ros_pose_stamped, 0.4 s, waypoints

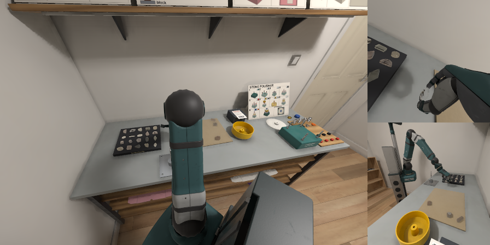R 443 -344 832, 15 9 -98, 54 -84 0, 23, tips 15 20 124, 15 73 125, 7 43 69. Base. Head -51 39. Camera -6 106 1443, 49 -60 -63, -78 -63 0
pose: {position: {x: 0.4426, y: -0.3438, z: 0.8322}, orientation: {x: -0.957, y: -0.278, z: -0.084, w: 0.023}}
gripper: {position: 0.0232}
thumb: {thumb_x: 0.0150, thumb_y: 0.0203, thumb_z: 0.1242}
index: {index_x: 0.0146, index_y: 0.0734, index_z: 0.1254}
middle: {middle_x: 0.0066, middle_y: 0.0435, middle_z: 0.0694}
base: {forward: 0.0000, left: 0.0000, turn_left: 0.000}
head: {pan: -0.891, tilt: 0.680}

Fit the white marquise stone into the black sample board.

pose: {position: {x: 0.4946, y: -0.2445, z: 0.8285}, orientation: {x: -0.921, y: -0.381, z: -0.078, w: 0.033}}
gripper: {position: 0.0087}
thumb: {thumb_x: 0.0151, thumb_y: 0.0240, thumb_z: 0.1236}
index: {index_x: 0.0150, index_y: 0.0697, index_z: 0.1249}
middle: {middle_x: 0.0066, middle_y: 0.0435, middle_z: 0.0693}
head: {pan: -0.890, tilt: 0.681}
